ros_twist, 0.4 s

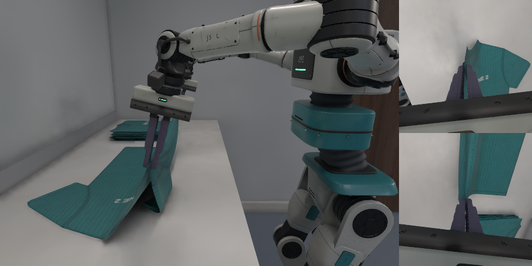R 602 -293 181, 23 1 -97, 97 4 23, 4. L 573 329 181, 23 2 -97, 97 4 23, 8. Base. Camera 432 874 399, 5 -96 -26, -100 -5 1

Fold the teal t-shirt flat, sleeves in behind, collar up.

right_twist: {linear: {x: -0.098, y: -0.002, z: -0.105}, angular: {x: -0.01, y: 0.18, z: 0.00}}
right_gripper: {position: 0.003}
left_twist: {linear: {x: -0.099, y: -0.007, z: -0.106}, angular: {x: 0.00, y: 0.18, z: 0.00}}
left_gripper: {position: 0.008}
cmd_vel: {linear: {x: 0.000, y: 0.000}, angular: {z: 0.000}}
